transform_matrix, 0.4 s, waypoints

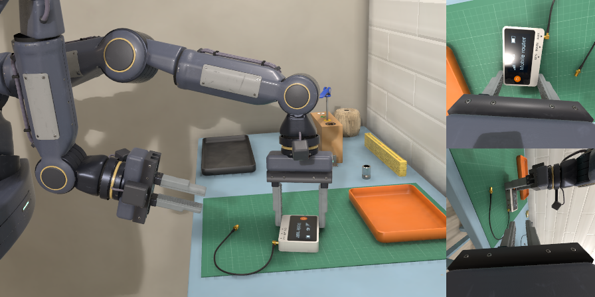R 497 -33 915, 95 -7 -29, 29 -2 96, 20. L 675 19 838, -3 -11 -99, -97 24 0, 65. Camera 542 -781 1238, 1 95 -31, 100 -3 -7
right matrix: 0.070 0.294 0.953 0.497 0.998 -0.020 -0.067 -0.033 -0.001 0.956 -0.295 0.915; gripper: 0.020
left matrix: -0.241 -0.970 -0.031 0.675 -0.963 0.243 -0.115 0.019 0.119 0.002 -0.993 0.838; gripper: 0.065

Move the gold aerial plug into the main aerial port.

right matrix: 0.070 0.294 0.953 0.498 0.998 -0.020 -0.067 -0.034 -0.001 0.956 -0.295 0.914
left matrix: -0.221 -0.974 -0.057 0.669 -0.967 0.226 -0.114 0.021 0.124 0.030 -0.992 0.849; gripper: 0.052
